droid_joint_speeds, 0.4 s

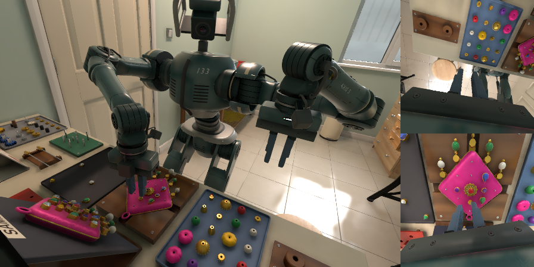R joints 103 -7 -111 66 -69 75 50, 478 88 65, 0 0 -100, -30 95 0, 20. L joints 96 83 -69 117 104 -113 41, 333 385 210, -1 -1 -100, 7 -100 1, 20. Torso joints 328. Base. Camera 740 411 451, -78 -43 -46, -51 86 7

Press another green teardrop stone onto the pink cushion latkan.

[-0.04, 0.27, 0.07, 0.06, -0.10, 0.07, -1.83, 0.82, 0.00, 0.00, 0.00, 0.00, 0.00, 0.00, 0.00, 0.82, 0.000, 0.000, 0.000, 0.000]
